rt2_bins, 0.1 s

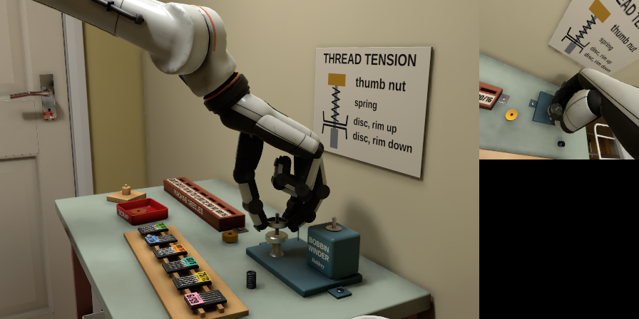R 705 -237 72, 0 0 -100, 100 -9 0, 25, tips 21 41 176, 34 87 179, 9 89 178, -14 60 80, -31 59 72. Camera 435 -875 315, 31 93 -22, 95 -31 0

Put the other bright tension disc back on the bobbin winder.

0 128 128 126 128 128 128 235 128 128 128 128 128 128 128 128 128 128 128 128 128 128 128
